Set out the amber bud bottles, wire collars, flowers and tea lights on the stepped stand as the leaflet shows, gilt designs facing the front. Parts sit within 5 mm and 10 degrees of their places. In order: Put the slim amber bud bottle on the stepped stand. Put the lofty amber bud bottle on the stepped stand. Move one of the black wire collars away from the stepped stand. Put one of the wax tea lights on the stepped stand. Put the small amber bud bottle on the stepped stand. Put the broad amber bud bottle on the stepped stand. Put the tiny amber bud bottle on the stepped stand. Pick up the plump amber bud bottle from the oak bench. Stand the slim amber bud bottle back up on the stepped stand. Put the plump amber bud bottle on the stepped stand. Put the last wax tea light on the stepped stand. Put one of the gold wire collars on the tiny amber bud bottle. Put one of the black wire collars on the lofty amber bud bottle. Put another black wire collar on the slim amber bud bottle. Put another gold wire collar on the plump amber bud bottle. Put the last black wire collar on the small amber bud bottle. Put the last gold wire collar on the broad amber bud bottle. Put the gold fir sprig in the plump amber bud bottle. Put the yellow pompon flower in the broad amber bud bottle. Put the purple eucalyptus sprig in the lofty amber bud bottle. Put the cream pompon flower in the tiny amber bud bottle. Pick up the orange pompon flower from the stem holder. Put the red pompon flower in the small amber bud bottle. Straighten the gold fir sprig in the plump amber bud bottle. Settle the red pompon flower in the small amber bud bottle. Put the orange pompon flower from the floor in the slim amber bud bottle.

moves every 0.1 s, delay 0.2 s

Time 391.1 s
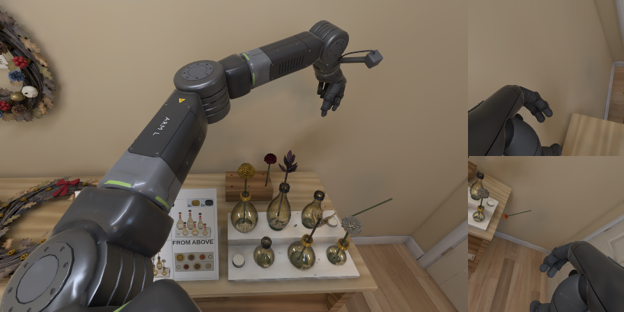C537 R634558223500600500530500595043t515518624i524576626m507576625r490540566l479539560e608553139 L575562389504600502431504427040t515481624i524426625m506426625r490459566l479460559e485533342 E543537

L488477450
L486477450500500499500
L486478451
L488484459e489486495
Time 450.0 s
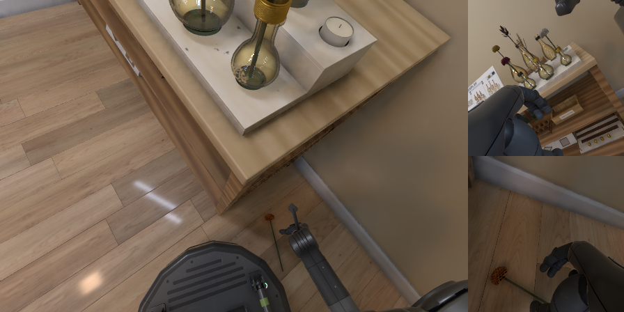C567 R586703250473596502594526521043t515518624i524576626m507576625r490540566l479539560e589603181 L416526241531591528433541439053t515487624i524419625m506419625r490459566l478461559e384528147 E483541

R501501498 L501501500500500500500
hold
hold
R501511500t500505500i500494500m500495500
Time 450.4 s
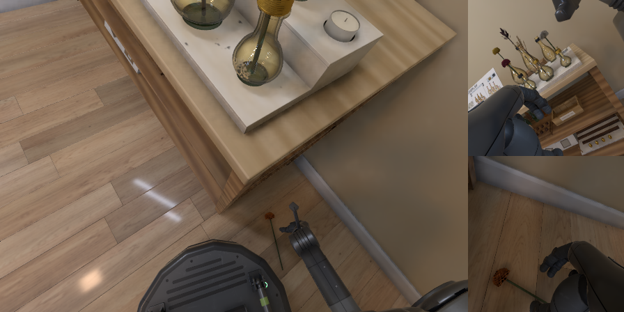C567 R586702251473596503594526522043t515518624i524576626m507576625r490540566l479539560e589604181 L417525240531591528433542439053t515487624i524419625m506419625r490459566l478461559e384530148 E483541

R501522500
R502533500t500505500i500494500m500495500
R502538500t500504500m500499500e498513522
R502540501t501515497i499493498m499493498r500500498l500500498e502513528
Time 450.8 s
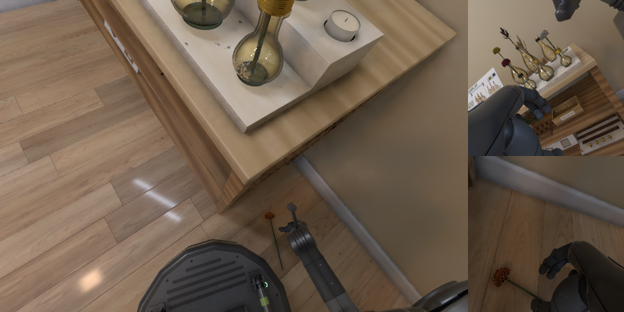C567 R586708251473596503594526522035t515522624i524571626m507572625r490540566l479539560e588605182 L417525240531591528433542439053t515487624i524419625m506419625r490459566l478461559e384530148 E483541

R503540501500499500500t500503500i500498500m500498500r501500500l500501500
R503541501t500498500i500501500r500500501l500500501
R503539500t499493501m500502501r500500501l500500501
R502531500
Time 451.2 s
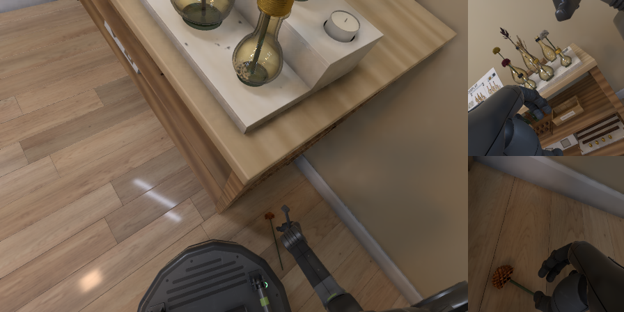C567 R587724251473596502594526523022t516530624i523566625m506567624r490540565l479539559e587611193 L417525240531591528433542439053t515487624i524419625m506419625r490459566l478461559e384530148 E483541

R501522499500500500500
R500512500
R500504500
hold
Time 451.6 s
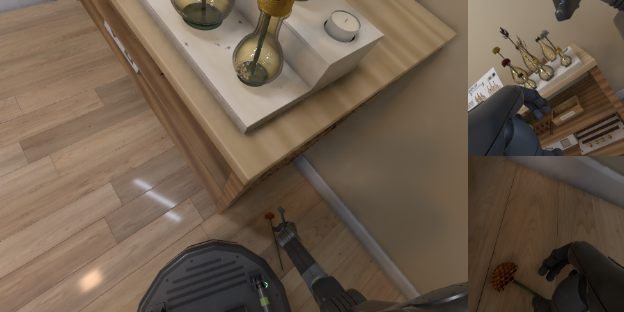C567 R588736252473596503594526523030t515524624i524569625m506569625r490540566l479539560e580617203 L417525240531591528433542439053t515487624i524419625m506419625r490459566l478461559e384530148 E483541

hold
hold
R499505500
R498511500
R496514501
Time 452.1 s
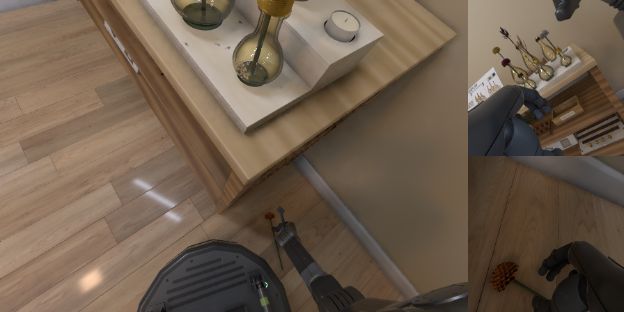C567 R588737252473596502594526523030t515524624i524569625m506569625r490540566l479539560e580617204 L417525240531591528433542439053t515487624i524419625m506419625r490459566l478461559e384530148 E483541

R497513501
R497513501
R497512500
R497507500
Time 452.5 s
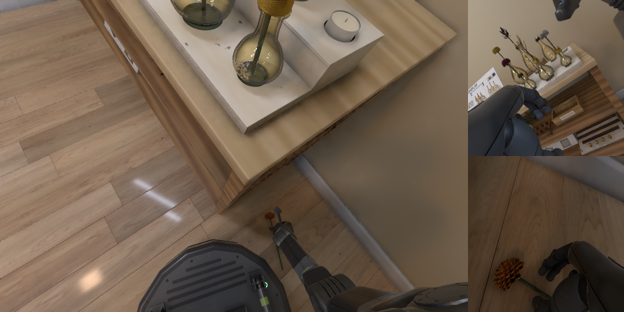C567 R586742252473596502594526523030t515524624i524569625m506569625r490540566l479539560e576619210 L417525240531591528433542439053t515487624i524419625m506419625r490459566l478461559e384530148 E483541

R499502499
hold
Rt500503500i500498500m500498500
Rt500505500i500495500m500496500
Rm500495500
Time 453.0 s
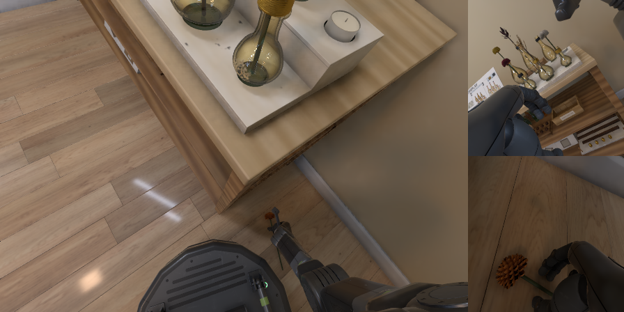C567 R586745252473596502594526523030t515524624i524569625m506569625r490540566l479539560e573620215 L417525240531591528433542439053t515487624i524419625m506419625r490459566l478461559e384530148 E483541

Rt500504500i500495500m500495500
Rt500504500i500495500m500495500
Ri500495500m500495500
Rt500504500i500495500m500495500
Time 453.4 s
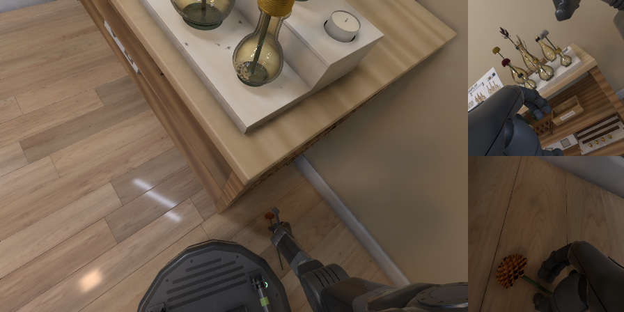C567 R586745252473596502594526523020t515529624i524564625m506564625r490540566l479539560e573620215 L417525240531591528433542439053t515487624i524419625m506419625r490459566l478461559e384530148 E483541

Rt500504500i500495500m500495500
Rt500504500i500495500m500495500
Rt500504500i500495500m500495500
Rt500504500i500494500m500495500
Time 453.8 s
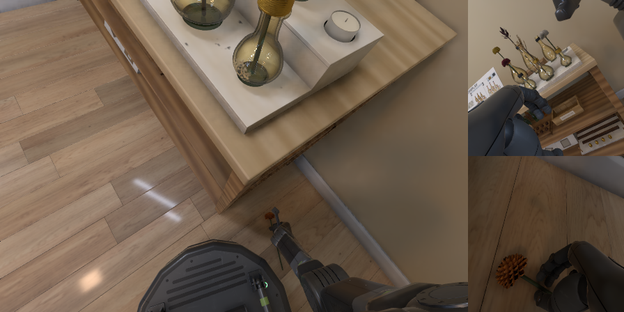C567 R586745252473596502594526523010t515533624i524558625m506558625r490540566l479539560e573620215 L417525240531591528433542439053t515487624i524419625m506419625r490459566l478461559e384530148 E483541

Rt500504500i500495500m500495500
Rt500505498i499498498m500498498r500500499
Rt501512495i498496497m500496496r500500497l500500497
Rt502518492i498494496m499494495l501500497
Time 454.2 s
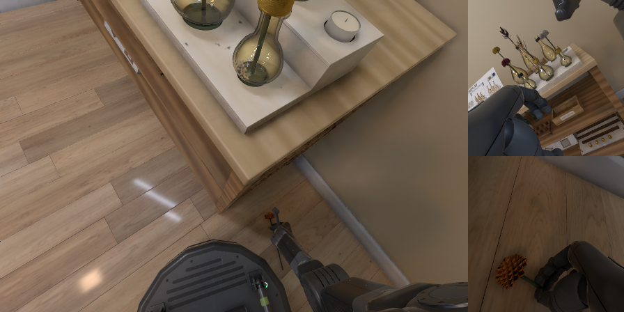C567 R586745252473596502594526523003t515536625i524553626m506553626r490540566l479539560e573620215 L417526240531591528433542439053t515487624i524419625m506419625r490459566l478461559e384530148 E483541

Rt502516494r500500497
Ri498492497r500500497l501501497
Rm500493497
Rr500500497
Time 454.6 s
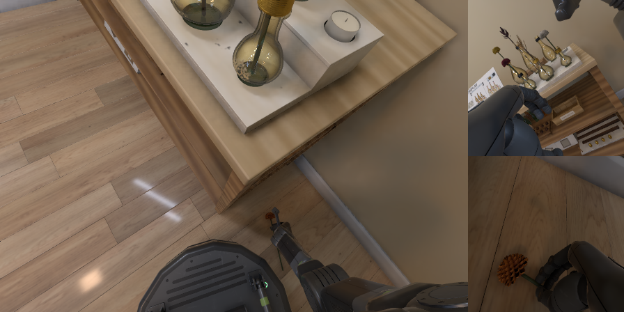C567 R586745252473596502594526523000t515538623i524554625m506554624r490540563l479539557e573620215 L417525240531591528433542439053t515487624i524419625m506419625r490459566l478461559e384530148 E483541

Rr500500497l500500498
hold
Rt501514495r500501497l500500498
hold
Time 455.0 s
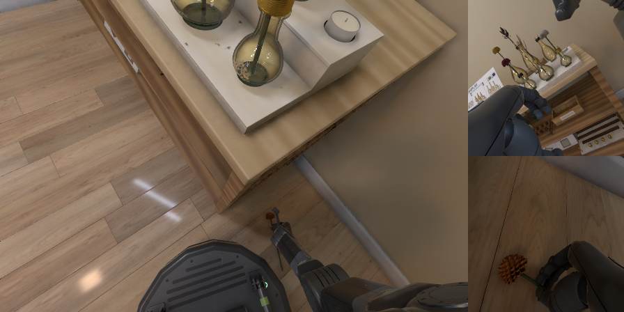C567 R586745252473596502594526523000t515538623i523553625m506553624r490540560l479540554e573620215 L417525240531591528433542439053t515487624i524419625m506419625r490459566l478461559e384530148 E483541

R500499499
Rr499501499l500501499
hold
hold
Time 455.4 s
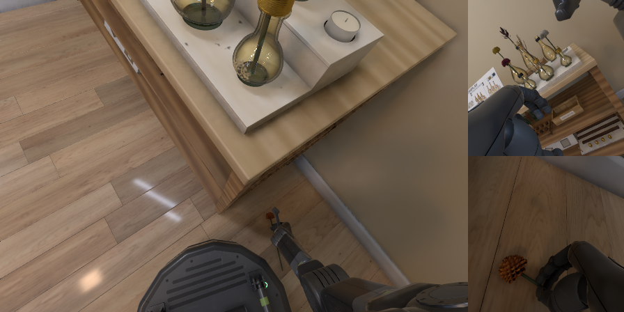C567 R586745252473596502594526523000t515539623i523553625m506553624r490541557l479540552e573620215 L417526240531591528433542439053t515487624i524419625m506419625r490459566l478461559e384530148 E483541

R500494501r500502499l500501499
R500488500
R501485500
R500483499
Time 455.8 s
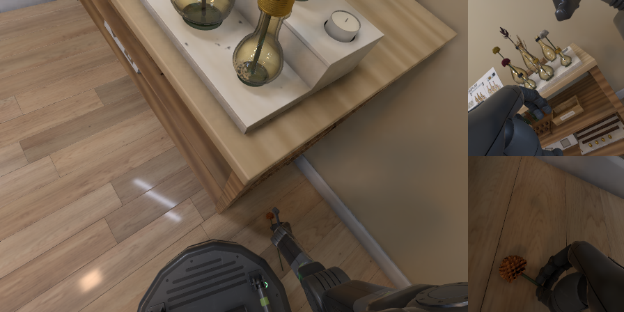C567 R585743252473596502594526522000t515539623i523553625m506553624r490542556l478542551e573620214 L417526240531591528433542439053t515487624i524419625m506419625r490459566l478461559e384530148 E483541

R500477500
R500471500e522488473
R500465501e525485473
R500463500e522484474
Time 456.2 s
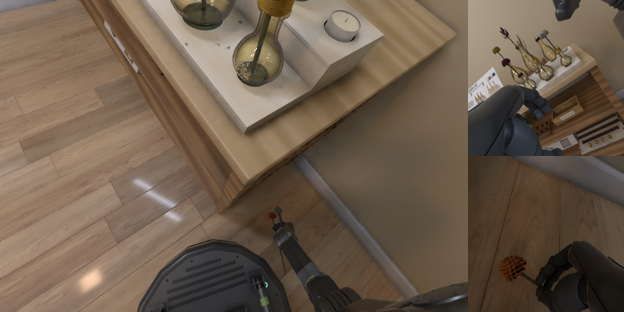C567 R586735252473596502594526522000t515539623i523553625m506553624r490543556l478542551e578618204 L417526240531591528433542439053t515487624i524419625m506419625r490459566l478461559e384530148 E483541

R500461499e518484475
R500463500e516485479
R501469500e513488483
R501478500e509491489
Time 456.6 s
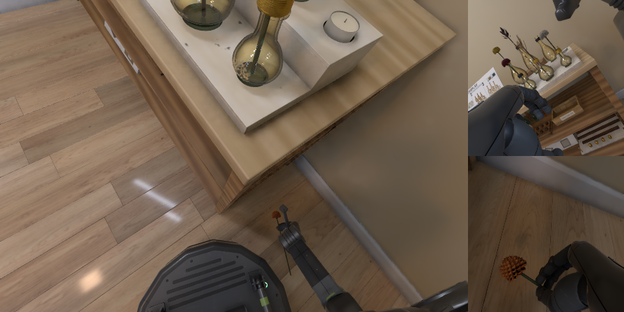C567 R585720252473596502594526523000t515539623i523553625m506553624r490543556l478542551e586612193 L417526240531591528433542439053t515487624i524419625m506419625r490459566l478461559e384530148 E483541

R501488500500500500500
hold
hold
hold
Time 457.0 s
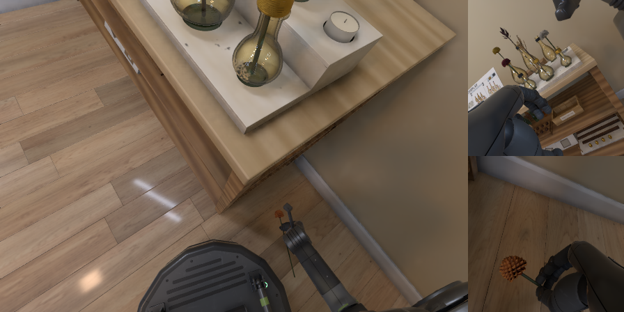C567 R585713252473596502594526523000t515539623i523553625m506553624r490543556l478542551e590608188 L417526240531591528433542439053t515487624i524419625m506419625r490459566l478461559e384530148 E483541

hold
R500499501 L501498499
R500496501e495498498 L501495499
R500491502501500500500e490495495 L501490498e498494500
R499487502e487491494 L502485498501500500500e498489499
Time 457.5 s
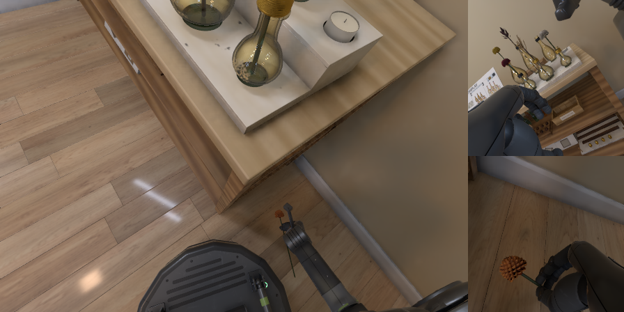C567 R585712252473596502594526523000t515539623i523553625m506553624r490543556l478542551e590608188 L417526240531591528433542439053t515487624i524419625m506419625r490459566l478461559e384530148 E483541

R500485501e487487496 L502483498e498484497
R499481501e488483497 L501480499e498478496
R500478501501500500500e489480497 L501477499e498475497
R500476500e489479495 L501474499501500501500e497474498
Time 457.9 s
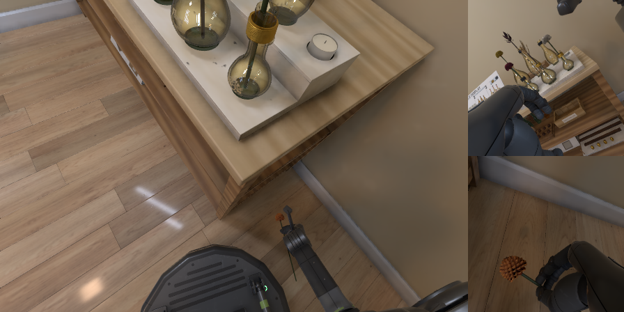C565 R584716258473596503594526524000t515539623i523553625m506553624r490543556l478542551e585613191 L416528244531590529433543439053t515487624i524419625m506419625r490459566l478461559e382535151 E483541

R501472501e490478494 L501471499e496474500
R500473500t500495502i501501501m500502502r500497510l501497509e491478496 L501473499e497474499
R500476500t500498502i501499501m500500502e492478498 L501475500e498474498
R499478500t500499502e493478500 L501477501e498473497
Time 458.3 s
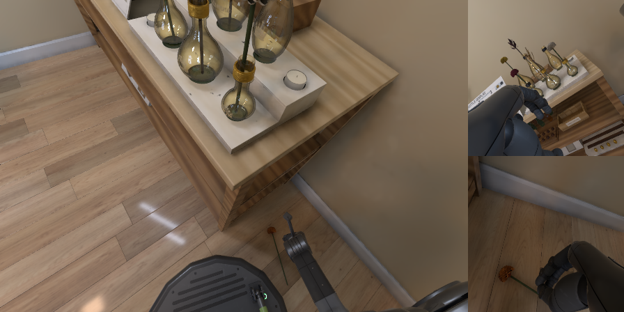C561 R581720268473596504594525525000t515543622i523551624m506550623r490543556l478542551e579620199 L413532251530590530433543439053t515487624i524419625m506419625r490459566l478461559e380539158 E483541

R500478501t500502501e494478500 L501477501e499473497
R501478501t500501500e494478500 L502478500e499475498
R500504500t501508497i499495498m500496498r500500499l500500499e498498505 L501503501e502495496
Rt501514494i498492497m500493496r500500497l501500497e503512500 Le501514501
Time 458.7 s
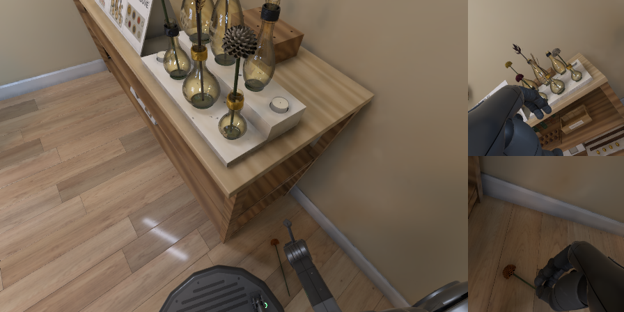C557 R579725277473596503593525525000t515541625i524551625m506551625r490540566l479539560e574625207 L411538259530590530434543438053t515487624i524419625m506419625r490459566l478461559e377543165 E483541

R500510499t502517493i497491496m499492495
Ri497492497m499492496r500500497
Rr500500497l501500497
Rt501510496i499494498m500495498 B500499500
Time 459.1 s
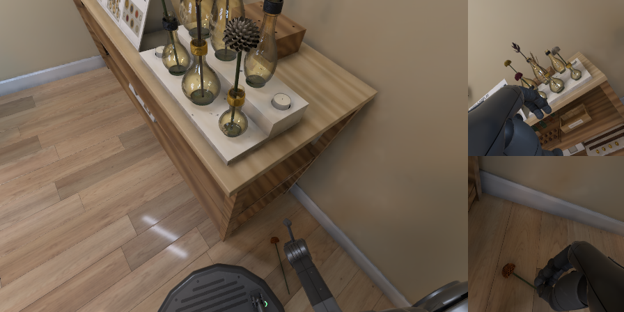C558 R579724274473596503593525525000t515543623i523550625m506549624r490540563l479539557e575623204 L411536257530590530434543438053t515487624i524419625m506419625r490459566l478461559e378541163 E483541

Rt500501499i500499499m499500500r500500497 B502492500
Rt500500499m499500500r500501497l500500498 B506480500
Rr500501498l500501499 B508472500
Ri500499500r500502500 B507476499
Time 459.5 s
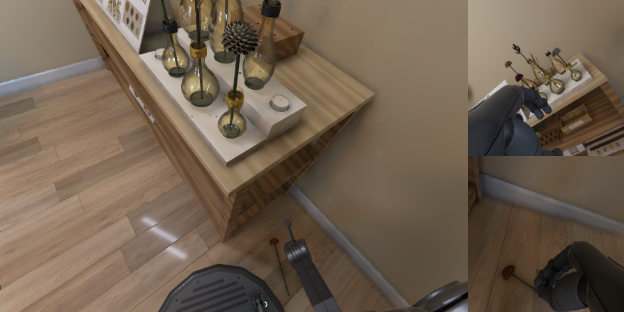C557 R580724276473596504594525525000t515542623i524550625m506549625r490540560l480539555e575623205 L412537257530590531434543439053t515487624i524419625m506419625r490459566l478461559e378541164 E483541

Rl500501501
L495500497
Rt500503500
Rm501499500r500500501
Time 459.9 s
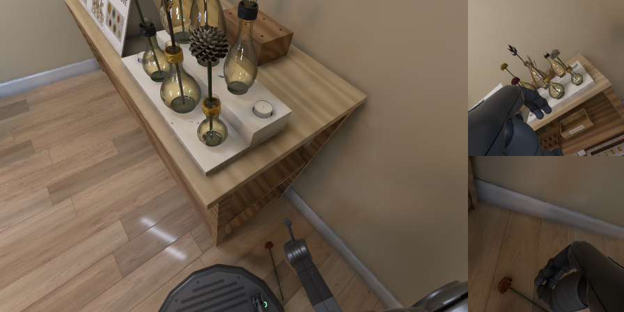C558 R578725275473596503593526525000t515541623i524550625m505550625r490542559l479540554e573623204 L411536257529591530433542438053t515487624i524419625m506419625r490459566l478461559e376541162 E483541

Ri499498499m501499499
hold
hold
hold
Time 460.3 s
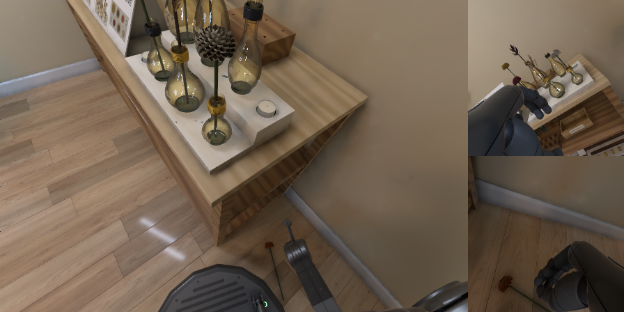C558 R579724275473596503593525525000t515542624i524550625m506550625r490542560l479540555e575623205 L411537257530590530434543438053t515487624i524419625m506419625r490459566l478461559e377541163 E483541

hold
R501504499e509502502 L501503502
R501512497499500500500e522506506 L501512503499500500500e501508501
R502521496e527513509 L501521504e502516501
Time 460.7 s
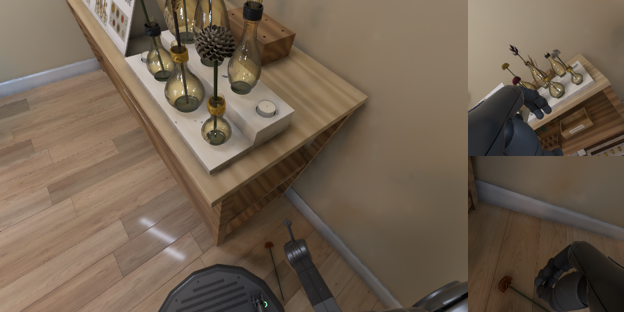C558 R579724275473596504593525525000t515542624i524550625m506550625r490542560l479540555e575623205 L411537257530590530434543439053t515487624i524419625m506419625r490459566l478461559e378541163 E483541

R501526497499500500500e516520507 L500527504499500500500e504520500
R501528498e505524504 L500529503e504525500
R500526500e501524502 L500526501e503527501
R500521501e501522500 L501520499e502527503
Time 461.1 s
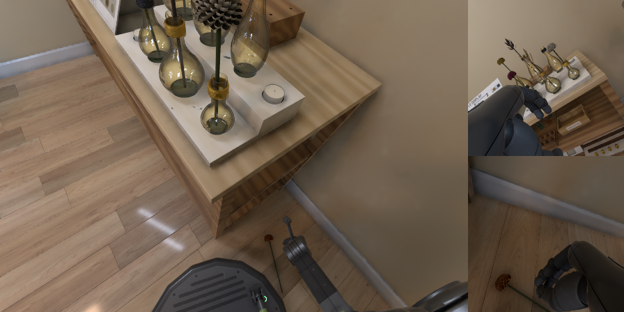C561 R581723267474596502594525524000t515542624i524550625m506550625r490542560l479540555e584617201 L413536253530591529433542438053t515487624i524419625m506419625r490459566l478461559e380535158 E483541

R500519501e501522500 L501518499e502527504
R500518502e502522499 L502517498e502529504
R499514504501500500500e504521498 L502512497501500500500e500532507
R499506505e504514497 L502503496e498526508
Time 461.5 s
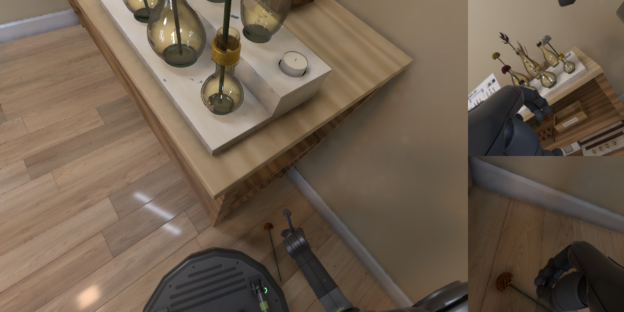C565 R584717257474596502594525523000t515542624i524550625m506550625r490542560l479540555e586611192 L415530245530591529433542439053t515487624i524419625m506419625r490459566l478461559e382531151 E483541

R499500504501500501500
L501496498
L502499499
hold
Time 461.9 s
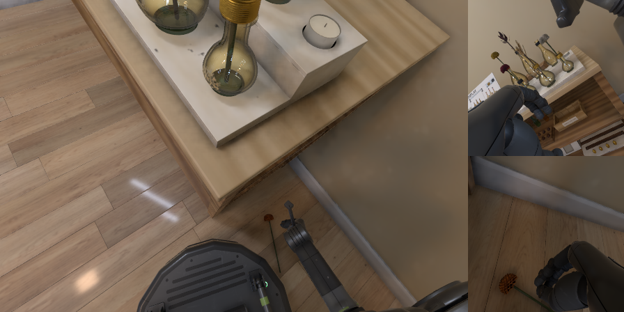C568 R585709253473596504594526523000t515542624i524550625m506550625r490542560l479540555e589607185 L417521239530590530432543440053t515487624i524419625m506419625r490459566l478461559e383531149 E483541

hold
R499509502501500499500t500501500i500499500m499500500
R499517505501501498500t500490501i502511502m500512502r499499502l500500502
R497522507501501498500t500475502i501525502m501524502r500498503e493511518
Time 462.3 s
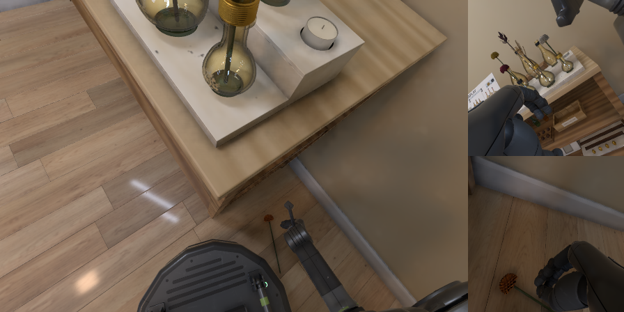C567 R585709254473596504594525523000t515542624i524550625m506550625r490542560l479540555e589607186 L417522239531591530432542440053t515487624i524419625m506419625r490459566l478461559e383531149 E483541

R498523508501501498500t500469500i502533500m501532500r500498504e498510522
R499523508501501497500i500523499r500499503l500500502e495511522
R499523508501501498500i498513498
R497523508501501498500i498504499r500501502l500500502e489511522
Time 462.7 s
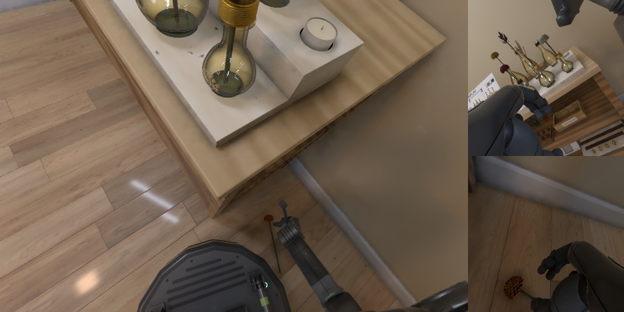C567 R584719257476597506595522522044t515517625i526577627m507576626r490540564l479540557e586611192 L417522239531591530432543440053t515487624i524419625m506419625r490459566l478461559e383531149 E483541

R498523508501501498500e492510525
R498521507501501498500e491509524
R499517505501501498500l500499501e490508520
R498510503e492505512
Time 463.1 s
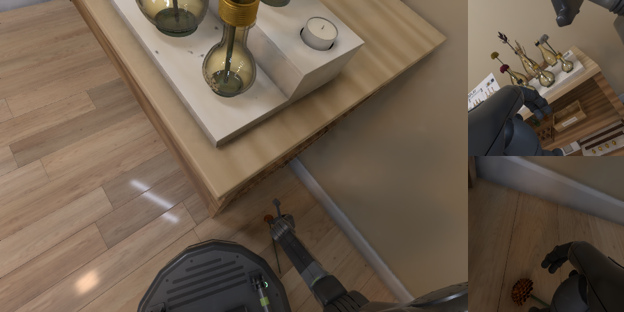C567 R584728260479598508596519521059t515510624i524584625m507584625r490540566l478540559e582616201 L417522239531591529432542440053t515487624i524419625m506419625r490459566l478461559e383531149 E483541

hold
R501500500
Rl501500500
hold
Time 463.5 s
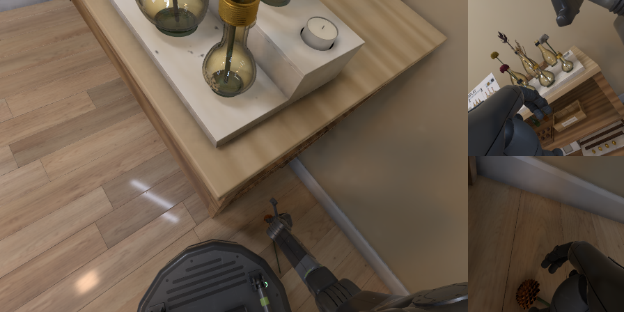C567 R583732261481598508596517521060t515509624i524584625m507584625r490540566l478539559e579618207 L417522239531591529432542440053t515487624i524419625m506419625r490459566l478461559e383531149 E483541

hold
R499506500
R498513500
R496516500
R496515500
R497515501
